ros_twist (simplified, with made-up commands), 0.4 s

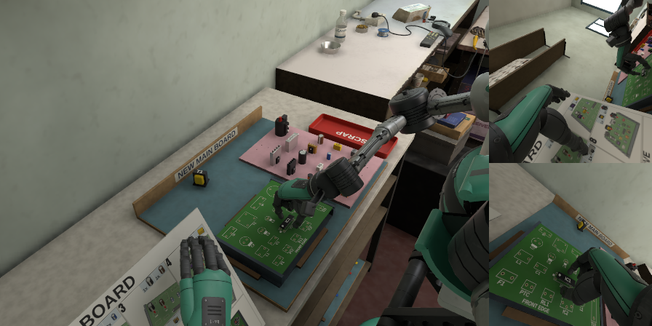R 419 41 66, 7 0 -100, 100 -5 7, 17, tips 15 24 125, 15 66 126, 7 44 70, -10 40 63, -22 40 56. L 396 362 220, 74 -33 -59, -27 65 -71, 96, tips 15 12 123, 21 -106 124, 4 -106 125, -13 -107 122, -28 -104 102. Base. Camera 106 604 765, 48 -61 -63, -80 -60 -3

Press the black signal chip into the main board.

right_twist: {linear: {x: 0.001, y: -0.001, z: 0.012}, angular: {x: -0.03, y: 0.02, z: 0.55}}
right_gripper: {position: 0.013}
right_thumb: {thumb_x: 0.000, thumb_y: 0.013, thumb_z: 0.000}
right_index: {index_x: 0.000, index_y: 0.000, index_z: 0.000}
right_middle: {middle_x: 0.000, middle_y: 0.000, middle_z: 0.005}
right_ring: {ring_x: 0.000, ring_y: 0.001, ring_z: 0.006}
right_little: {little_x: -0.001, little_y: 0.000, little_z: 0.009}
left_twist: {linear: {x: 0.000, y: 0.000, z: 0.000}, angular: {x: 0.00, y: 0.00, z: 0.00}}
left_gripper: {position: 0.096}
left_thumb: {thumb_x: 0.000, thumb_y: 0.000, thumb_z: 0.000}
left_index: {index_x: 0.000, index_y: 0.000, index_z: 0.000}
left_middle: {middle_x: 0.000, middle_y: 0.000, middle_z: 0.000}
left_ring: {ring_x: 0.000, ring_y: 0.000, ring_z: 0.000}
left_little: {little_x: 0.000, little_y: 0.000, little_z: 0.000}
cmd_vel: {linear: {x: 0.000, y: 0.000}, angular: {z: 0.000}}
